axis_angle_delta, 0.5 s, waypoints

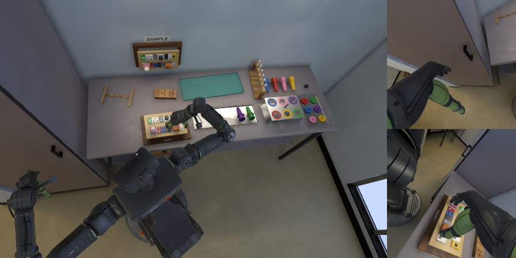R 201 -320 210, -2 1 -100, 47 88 0, 80, tips 15 -1 125, 23 94 126, 6 94 125, -10 40 66, -21 39 59. L 301 357 306, 0 0 -100, -100 0 0, 96, tips 15 12 123, 21 -106 124, 4 -106 125, -13 -107 122, -28 -104 102. Base. Camera -202 59 1377, 27 -35 -90, -63 -77 11

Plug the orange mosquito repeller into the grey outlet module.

done
